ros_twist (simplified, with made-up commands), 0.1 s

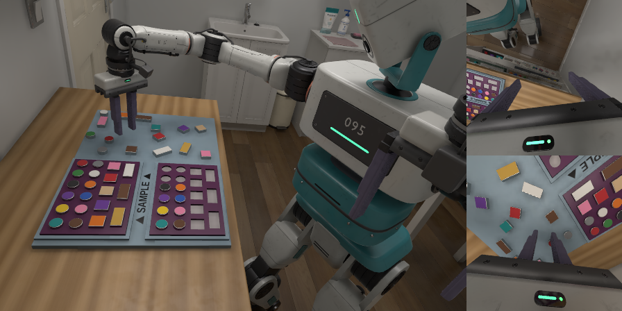R 461 -483 67, 0 1 -100, 95 31 0, 34. L 320 220 265, 0 0 -100, 0 100 0, 128. Base. Camera 690 287 562, -53 -62 -58, -82 55 15

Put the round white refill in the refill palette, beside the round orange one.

right_twist: {linear: {x: 0.018, y: -0.219, z: -0.001}, angular: {x: 0.00, y: 0.00, z: 0.00}}
right_gripper: {position: 0.034}
left_twist: {linear: {x: 0.000, y: 0.000, z: 0.000}, angular: {x: 0.00, y: 0.00, z: 0.00}}
left_gripper: {position: 0.128}
cmd_vel: {linear: {x: 0.000, y: 0.000}, angular: {z: 0.00}}
